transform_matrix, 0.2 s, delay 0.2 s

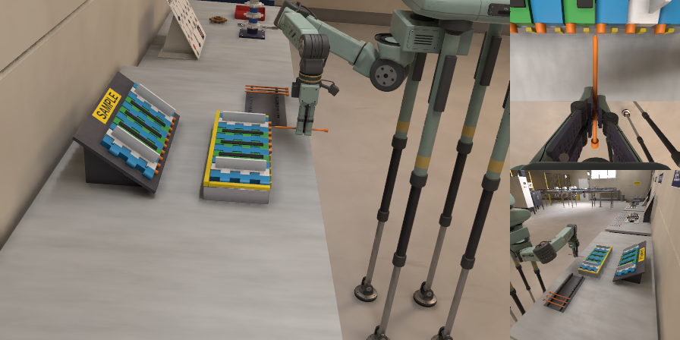R 511 247 74, 0 -1 -100, -2 -100 1, 4. Base. Camera 716 1834 769, -4 -88 -47, -100 1 7
matrix: 1.000 -0.020 -0.004 0.511 -0.020 -1.000 -0.009 0.247 -0.004 0.010 -1.000 0.074; gripper: 0.004
base: 0.000 0.000 0.000

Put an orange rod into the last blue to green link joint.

matrix: 1.000 -0.020 0.002 0.514 -0.020 -1.000 0.000 0.359 0.002 0.000 -1.000 0.071; gripper: 0.000
